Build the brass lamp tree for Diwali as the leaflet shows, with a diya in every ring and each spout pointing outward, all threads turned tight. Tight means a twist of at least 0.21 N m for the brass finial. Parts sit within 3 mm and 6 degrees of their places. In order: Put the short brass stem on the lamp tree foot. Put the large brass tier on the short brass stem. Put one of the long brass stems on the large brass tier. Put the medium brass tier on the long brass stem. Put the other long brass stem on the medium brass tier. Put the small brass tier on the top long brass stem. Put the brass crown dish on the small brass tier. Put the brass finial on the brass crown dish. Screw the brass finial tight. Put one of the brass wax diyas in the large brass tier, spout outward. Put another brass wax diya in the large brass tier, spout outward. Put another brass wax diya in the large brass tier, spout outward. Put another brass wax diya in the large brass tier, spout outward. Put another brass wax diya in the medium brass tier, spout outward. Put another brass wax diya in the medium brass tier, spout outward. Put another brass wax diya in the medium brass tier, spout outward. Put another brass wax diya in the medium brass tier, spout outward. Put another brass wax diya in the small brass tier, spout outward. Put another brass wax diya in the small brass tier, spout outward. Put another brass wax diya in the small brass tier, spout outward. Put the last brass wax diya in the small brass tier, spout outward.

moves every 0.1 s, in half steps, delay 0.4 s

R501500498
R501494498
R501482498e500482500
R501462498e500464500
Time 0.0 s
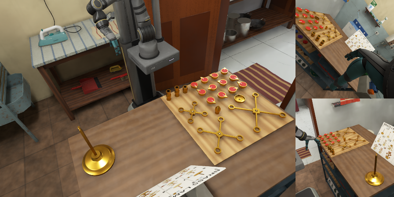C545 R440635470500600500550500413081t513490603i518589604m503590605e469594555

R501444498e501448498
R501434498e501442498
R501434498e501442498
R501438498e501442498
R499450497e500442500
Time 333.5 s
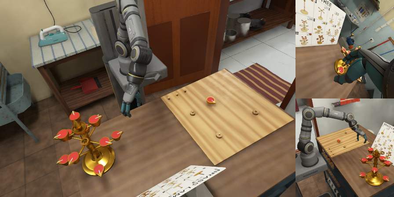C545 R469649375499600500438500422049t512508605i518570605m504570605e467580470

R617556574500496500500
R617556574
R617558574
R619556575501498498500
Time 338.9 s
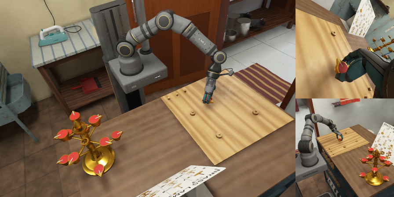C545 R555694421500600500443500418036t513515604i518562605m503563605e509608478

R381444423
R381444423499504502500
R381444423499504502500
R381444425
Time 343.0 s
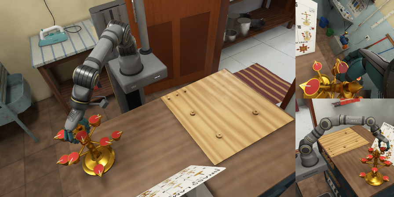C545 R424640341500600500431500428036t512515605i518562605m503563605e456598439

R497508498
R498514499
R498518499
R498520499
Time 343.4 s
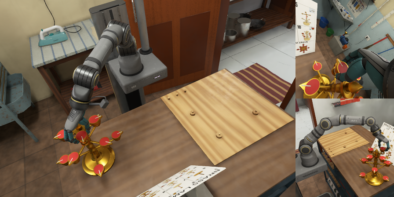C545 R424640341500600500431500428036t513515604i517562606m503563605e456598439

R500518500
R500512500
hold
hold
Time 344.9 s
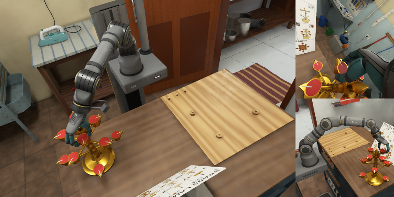C545 R423644341500600500430500429040t513512604i518564606m503565605e457598438

R538386575
R542382584
R546384589
R549390588
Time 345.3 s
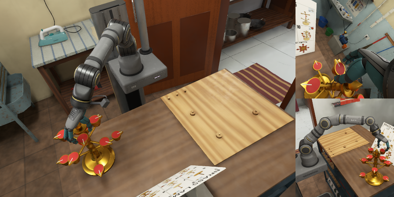C545 R424638343500600500430500429049t513508604i518570606m503570605e457596440

R545406579
R539426566
R526452543
hold
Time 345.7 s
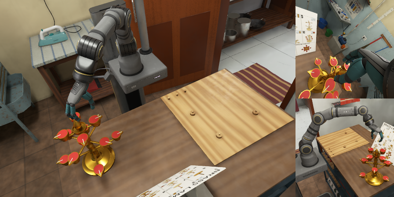C545 R430623353500600500430500429049t513508604i518570606m503570605e459587452

hold
hold
hold
hold
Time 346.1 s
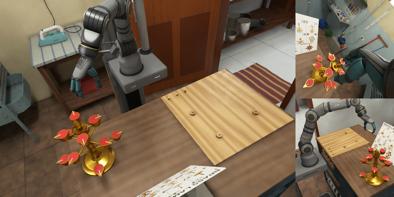C545 R437608366500600500430500429049t513508604i518570606m503570605e460581462

hold
hold
hold
hold
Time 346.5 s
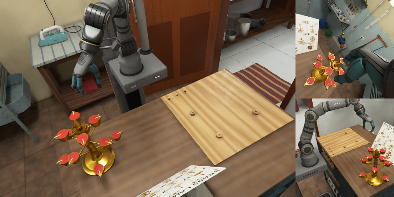C545 R438606367500600500430500429049t513508604i518570606m503570605e460581463

hold
hold
hold
hold
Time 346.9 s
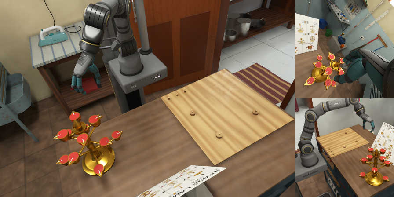C545 R438606367500600500430500429049t513508604i518570606m503570605e460581462

hold
hold
hold
hold
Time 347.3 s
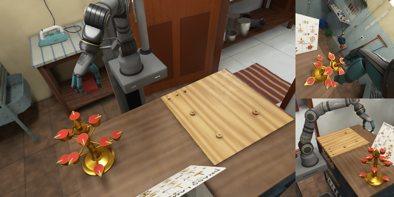C545 R438606367500600500430500429049t513508604i518570606m503570605e460581462

done
